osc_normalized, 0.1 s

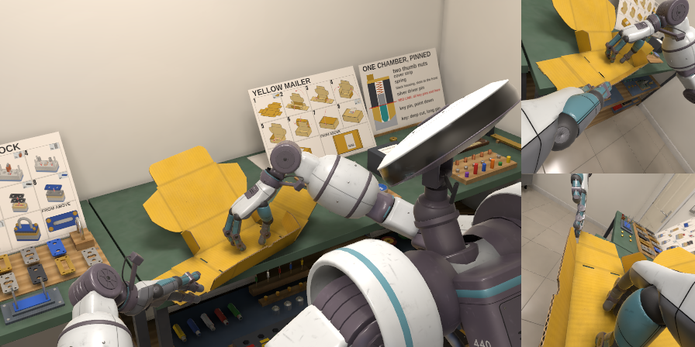R 771 57 903, 0 0 -100, 19 98 0, 37, tips 22 29 153, 30 86 154, 6 88 154. L 520 312 932, -56 -63 -53, -83 44 34, 35, tips 73 -128 91, 38 -177 119, 6 -190 126. Base. Camera -561 690 1849, 80 -40 -45, -47 -88 -5

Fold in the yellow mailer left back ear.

[0.000, 0.000, 0.000, 0.000, 0.000, 0.000, 0.35, 0.000, 0.000, 0.000, 0.000, 0.000, 0.000, 0.000, 0.000, 0.000, 0.052, 0.041, 0.002, -0.002, 0.001, -0.043, 0.40, 0.000, 0.000, 0.000, 0.000, 0.000, 0.000, 0.000, 0.000, 0.000, 0.000, 0.000, 0.000]
